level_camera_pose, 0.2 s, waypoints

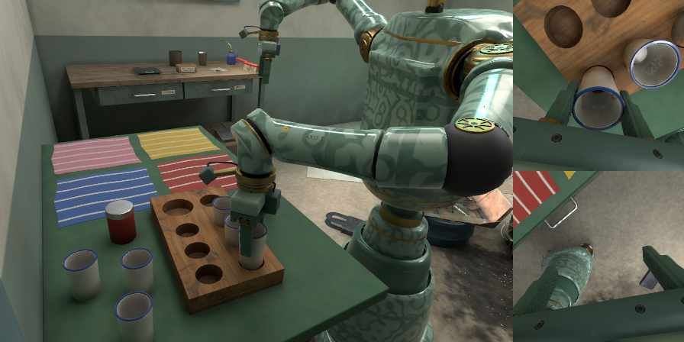R 39 235 1205, -5 100 -1, -11 0 99, 110. L 15 404 504, 1 100 1, 31 -1 95, 51. Base. Camera 1297, 3 45 89, 100 -6 0
R510559551495600499489500599110 L504601376501600501531499595051 B500500500

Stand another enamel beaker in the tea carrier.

L504602376500600501531499595046
